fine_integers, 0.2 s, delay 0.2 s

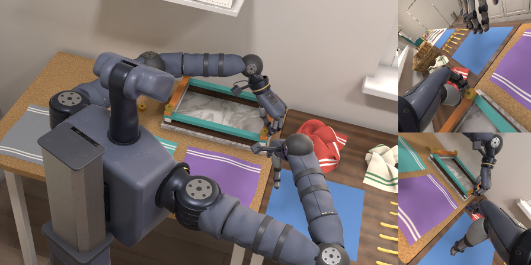R 406 -246 931, 0 0 -100, 74 67 0, 96, tips 15 -12 123, 21 106 124, 4 106 125, -13 107 122, -28 104 102. L 587 -111 873, 1 -1 -100, -2 100 -1, 0, tips 6 -52 118, 23 -58 126, 7 -54 125, -10 -43 56, -22 -42 51. Base. Camera -674 -733 2144, 59 42 -69, 63 -77 8
40623,-24637,93097,-12804,-28661,-14,9600,1495,-1204,12306,2110,10565,12424,396,10632,12532,-1253,10668,12163,-2815,10435,10223,58653,-11127,87298,-296,31299,-116,0,560,-5178,11797,2299,-5811,12588,690,-5391,12540,-1024,-4301,5601,-2199,-4212,5103,0,0,0

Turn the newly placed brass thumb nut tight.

40535,-24474,93186,-12811,-28677,7,9600,1492,-1200,12307,2112,10562,12425,393,10631,12533,-1256,10666,12164,-2816,10434,10224,58253,-10643,86909,449,31443,-54,0,1765,-6871,10990,1958,-3779,11772,490,-3591,11640,-1037,-4329,5591,-2149,-4177,5130,-3,0,2
